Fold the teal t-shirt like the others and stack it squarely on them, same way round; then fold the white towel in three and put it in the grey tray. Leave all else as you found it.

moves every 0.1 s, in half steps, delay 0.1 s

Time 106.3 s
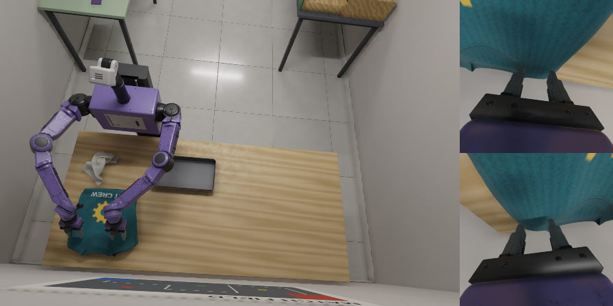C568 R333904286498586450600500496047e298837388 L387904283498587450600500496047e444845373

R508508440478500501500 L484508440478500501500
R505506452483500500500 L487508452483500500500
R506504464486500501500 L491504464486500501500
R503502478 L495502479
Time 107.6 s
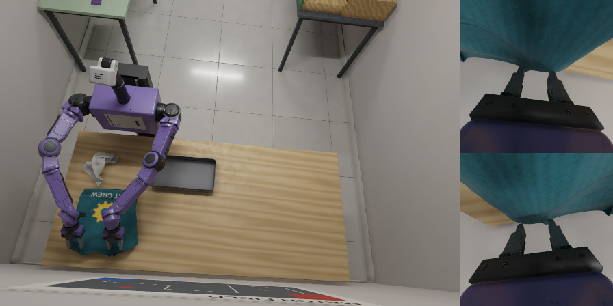C568 R334906274497579438600500496047e306842384 L384906272497579439600500496047e432851375

R500526503e499522496 L500526503
R500526503e499516498 L500526503
R500524503 L500524503
R500520503503500500500 L500520503
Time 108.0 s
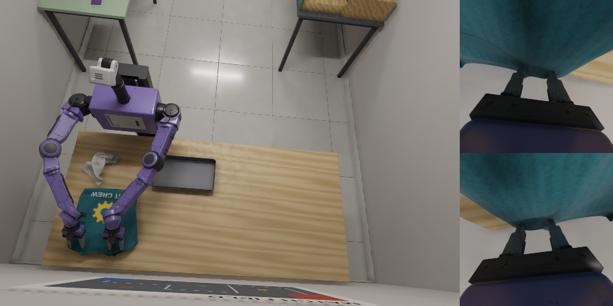C568 R334910275497579439600500496047e306845384 L384910273497580440600500496047e430853376

R501514502 L500514503
L500512503
L501512502503500500500
R500510500 L500510500
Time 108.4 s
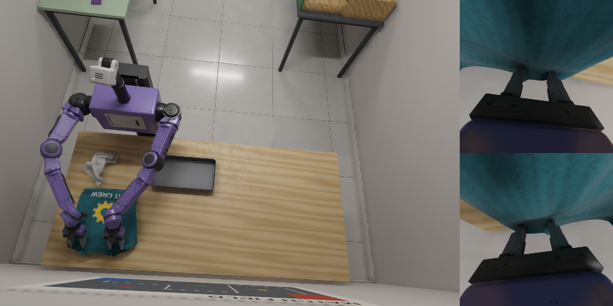C568 R334911275497580439600500496047e306846384 L384911273498579439600500496047e430854376

hold
hold
hold
R503510500502500499497 L498510501503500500497
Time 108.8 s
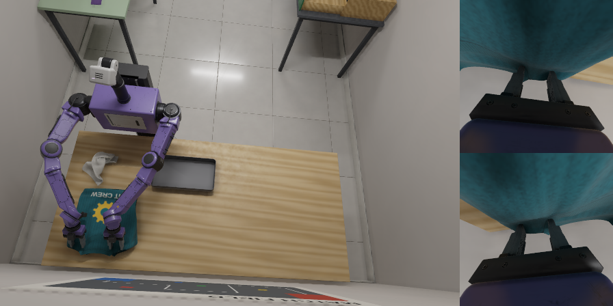C568 R334911275497579439600500496047e306846384 L384911273498580439600500496047e429855376

hold
R504508499502500499497 L496510501501500502497
L494510502501500502497
R507510500502500499497 L493510500
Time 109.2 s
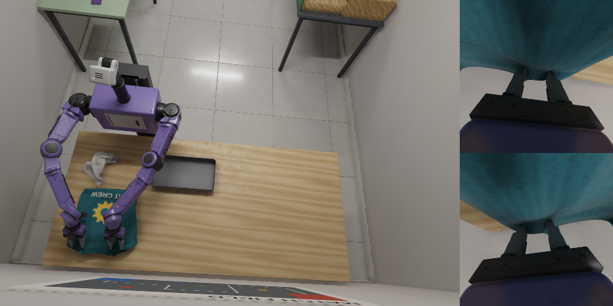C568 R334911275497579439600500495042e306846384 L384911273498580439600499496042e429855376

L493510500502500503497
R507508500502500499497 L491510501
L490510500502500503497
R506508498502500499497
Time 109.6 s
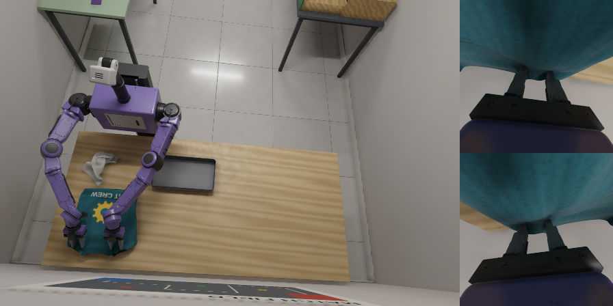C568 R334911275497579439600501495038e307846384 L384911273498580439600500496038e429855376

R506510498 L490510500503500500497
R506510498502500499497
R506510498 L490510500501502502497
R506508498502500499497
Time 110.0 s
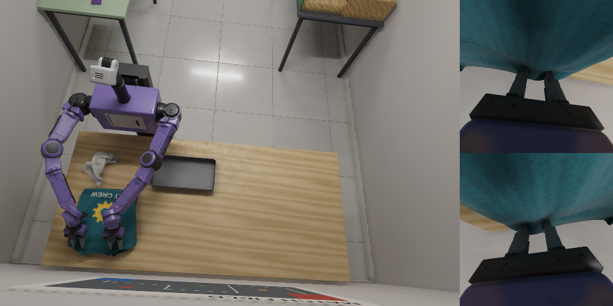C568 R335911275496579439600501495033e307846384 L383911273498580440600499496034e427855377

R506508498 L492510499501502502497
R506508498502500499497 L490510500
R506508498 L490510500502500503497
R506508498500498497497 L490510500
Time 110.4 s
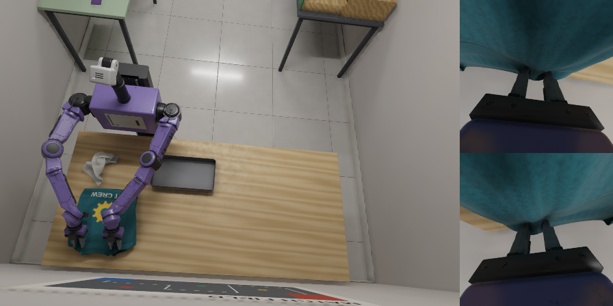C568 R336911275496579439600501495028e308846383 L383911273498580440600499496030e427855377

R508508497 L492510499502500503497
R508508497502498499497
R508508497502500499500 L490510500501500502497
R506508498502500499497
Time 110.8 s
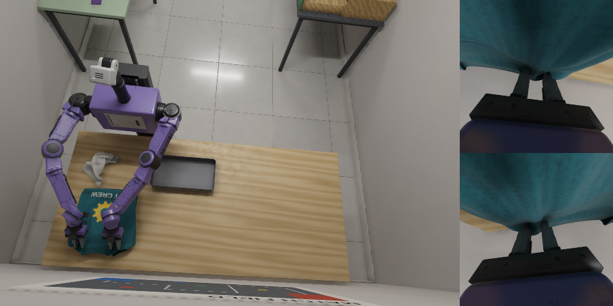C568 R336911275497579439600501496024e308846383 L382911273498580440600500496026e425856377

R507508500 L491510501501500502497
R507508500502500499497 L491510501
L490510500501502502497
R506508498502500499497
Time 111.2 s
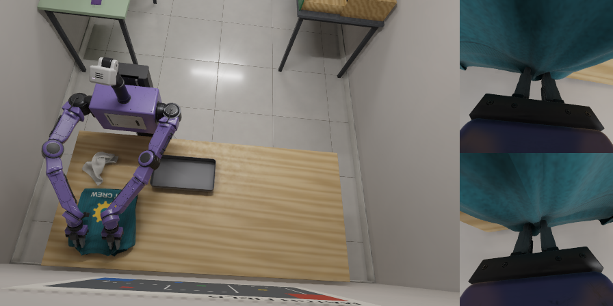C568 R337911275496579439600501495020e308845383 L382911273498580440600499496023e425856378

R508508497 L490510500501502502497
R508508497502500499497
L492510499501500502497
R506508498500500497497 L492510499
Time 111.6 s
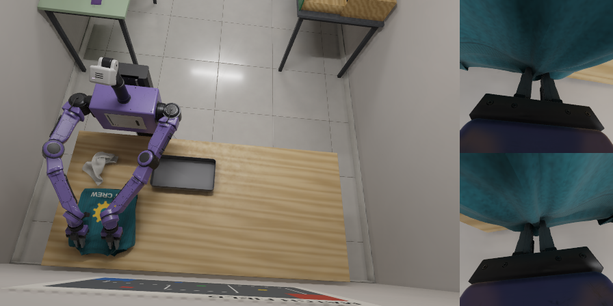C568 R337911275496580439600501495016e309846383 L381911273498580439600499496019e424856378

R506508498 L490510500501500502497
R506508498500498497497
R508508497502498499500 L491510501502500503497
R508508497502498499497 L493510500
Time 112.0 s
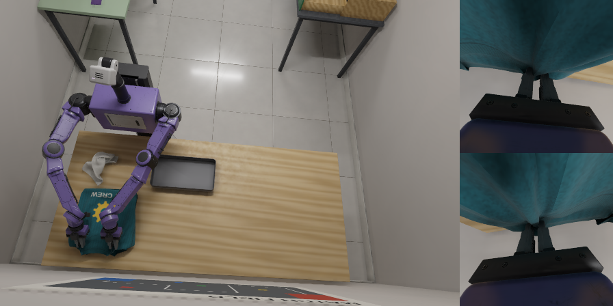C568 R338911275497579439600500495012e309845383 L380911273498579439600499496016e421857379

R506508498502500499500 L493510500502502503497
R506508498502500499497 L493510500501502502500
L493510500501502502497
hold
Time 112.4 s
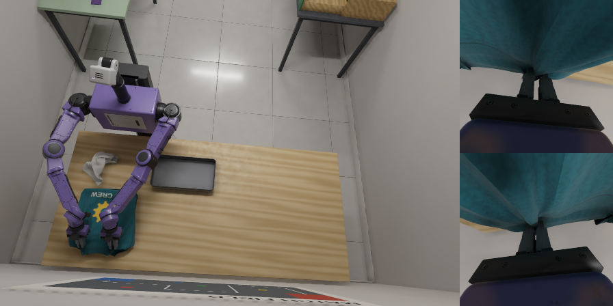C568 R338911275497579439600500495008e309846383 L380911273498580440600500496014e421857379

L494510499501500502497
hold
L494510499503500500497
hold
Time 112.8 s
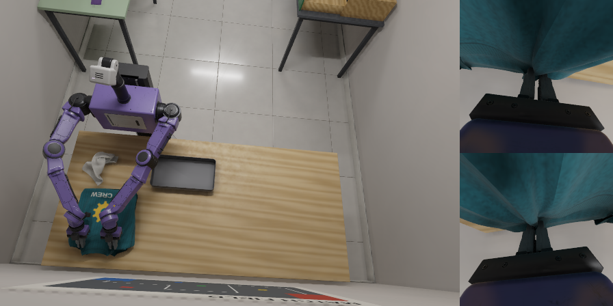C568 R338911275497580439600501495008e310846383 L380911273498579439600500496013e421857379

hold
hold
L494510499501500502497
L496510501501500502507
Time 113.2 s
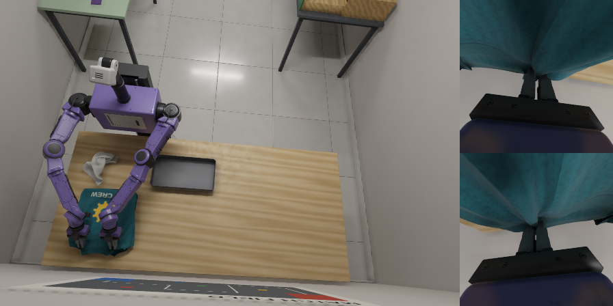C568 R338911275497580439600501495008e310846383 L380911273498580440600499496010e419858380

L496510501501500502507
hold
hold
hold
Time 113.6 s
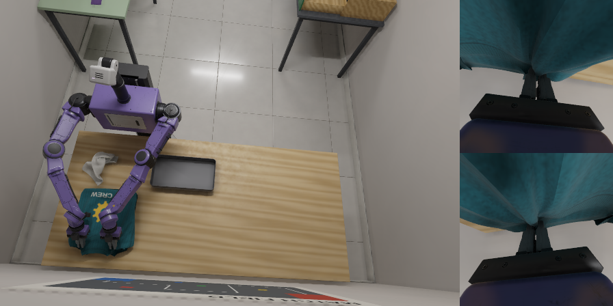C568 R338911275497580439600501495008e310846383 L380911273498580440600499496010e419858380

hold
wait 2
L497510500501502502490
hold
hold
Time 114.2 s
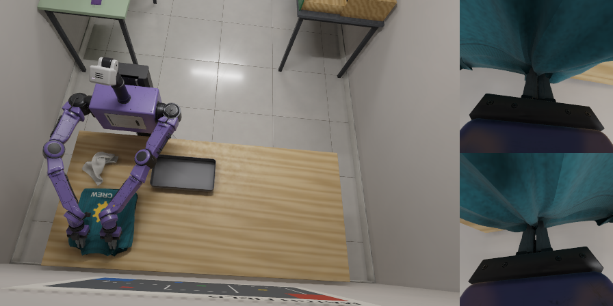C568 R338911275497580439600501495008e310846383 L379911273498580440600500496006e419858380

hold
hold
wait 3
R502500499500500500500 L496498498
R501488502497500500500 L496488501498500501500
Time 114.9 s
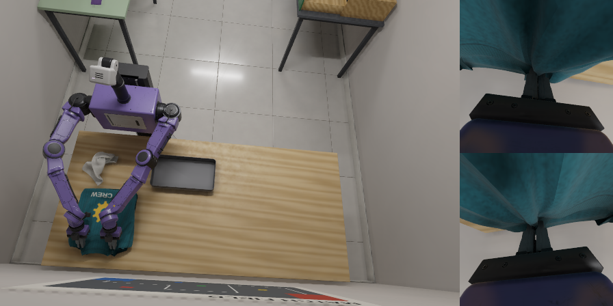C568 R338911275497580439600500495008e310846383 L379911273498580440600500495006e421857379

R501470504494500499500 L498470504496500501500
R499450508493500500500 L501452509493500500500e576454472
R501432514492500499500 L505434516491500501500e581446475
R503420520490500500500 L504422522490500503500
